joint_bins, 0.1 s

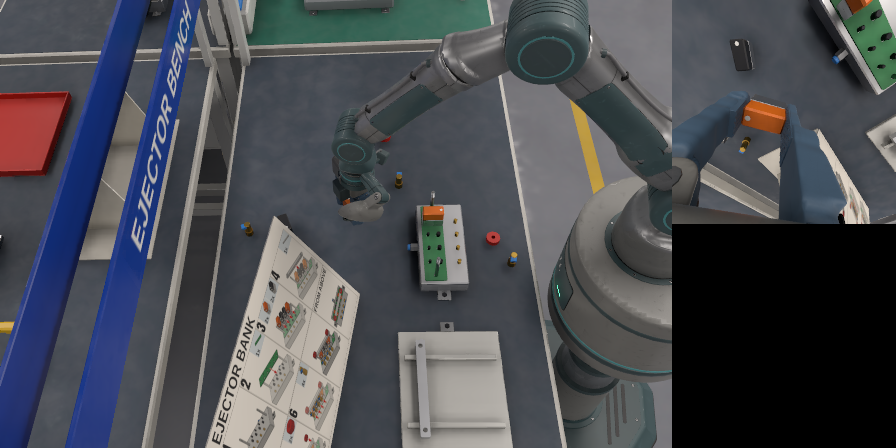R joints 2 39 100 0 40 -41, 597 -17 118, 1 0 -100, -63 77 -1, 43. Torso joints 269. Base. Camera 442 728 1227, 15 -54 -83, -98 -18 -6

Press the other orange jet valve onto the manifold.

126 124 138 129 124 173 94 128 128 128 128
